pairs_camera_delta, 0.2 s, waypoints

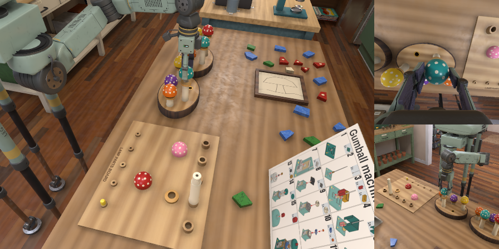R -4 -202 921, -5 70 71, -13 70 -70, 54. Base. Camera 689, 5 -70 -71

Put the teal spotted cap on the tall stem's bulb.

position x=+0 y=+10 z=+10 rotation rx=+0.0 ry=+0.0 rz=-0.1 grip=-5 | base forward=+0 left=+0 turn_left=+0.0
